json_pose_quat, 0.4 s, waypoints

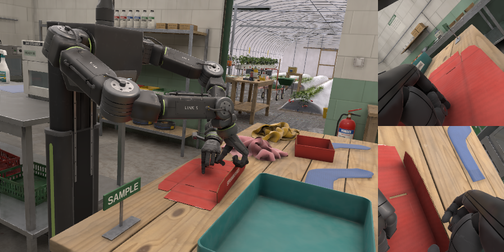R 585 -8 48, -16 -12 -98, 83 53 -20, 23, tips 13 10 91, 15 55 87, 5 37 63, -8 34 56, -18 33 50. L 489 3 10, 11 -40 -91, -25 87 -42, 0, tips 18 -37 68, 15 -40 104, 5 -36 62, -8 -34 56, -19 -32 50. Base. Camera 862 -899 394, -43 87 -23, 89 46 8
{"right": {"position": [0.585, -0.008, 0.048], "rotation": [0.044, -0.477, -0.873, 0.091], "gripper": 0.023, "thumb": [0.013, 0.010, 0.091], "index": [0.015, 0.055, 0.087], "middle": [0.005, 0.037, 0.063], "ring": [-0.008, 0.034, 0.056], "little": [-0.018, 0.033, 0.050]}, "left": {"position": [0.489, 0.003, 0.010], "rotation": [0.029, -0.134, 0.968, -0.211], "gripper": 0.000, "thumb": [0.018, -0.037, 0.068], "index": [0.015, -0.040, 0.104], "middle": [0.005, -0.036, 0.062], "ring": [-0.008, -0.034, 0.056], "little": [-0.019, -0.032, 0.050]}, "base": [0.000, 0.000, 0.000]}

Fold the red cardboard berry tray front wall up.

{"right": {"position": [0.556, -0.018, 0.033], "rotation": [0.034, -0.344, -0.933, 0.099], "gripper": 0.028, "thumb": [0.013, 0.011, 0.090], "index": [0.013, 0.067, 0.093], "ring": [-0.009, 0.034, 0.056]}, "left": {"position": [0.490, 0.004, 0.002], "rotation": [0.028, -0.136, 0.969, -0.206], "thumb": [0.018, -0.037, 0.067], "index": [0.014, -0.037, 0.103], "ring": [-0.009, -0.033, 0.056]}, "base": [0.000, 0.000, -0.001]}
